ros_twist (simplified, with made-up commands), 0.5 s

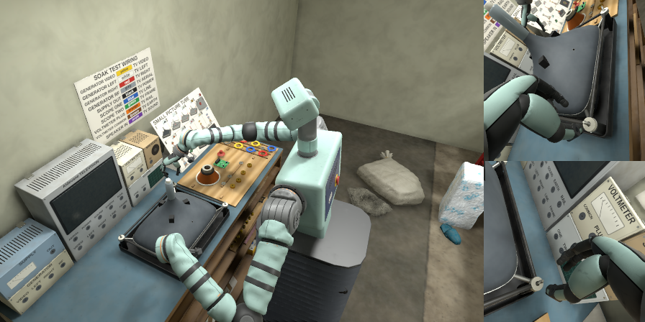R 622 24 921, 0 -1 -100, 86 52 0, 33, tips 13 17 104, 20 62 105, 5 62 105. L 367 372 919, 0 0 -100, -68 73 0, 20, tips 13 -16 104, 13 -62 105, 5 -37 62. Base. Camera -99 873 1868, 32 -71 -63, -91 -41 0

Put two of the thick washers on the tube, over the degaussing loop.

right_twist: {linear: {x: 0.000, y: -0.002, z: 0.001}, angular: {x: 0.00, y: 0.00, z: 0.00}}
right_gripper: {position: 0.033}
right_thumb: {thumb_x: 0.000, thumb_y: 0.000, thumb_z: 0.000}
right_index: {index_x: 0.000, index_y: 0.000, index_z: 0.000}
right_middle: {middle_x: 0.000, middle_y: 0.000, middle_z: 0.000}
left_twist: {linear: {x: 0.000, y: 0.000, z: 0.000}, angular: {x: 0.00, y: 0.00, z: 0.00}}
left_gripper: {position: 0.048}
left_thumb: {thumb_x: 0.000, thumb_y: 0.038, thumb_z: 0.001}
left_index: {index_x: 0.006, index_y: -0.038, index_z: 0.001}
left_middle: {middle_x: -0.002, middle_y: -0.035, middle_z: 0.065}
cmd_vel: {linear: {x: 0.000, y: 0.000}, angular: {z: 0.000}}
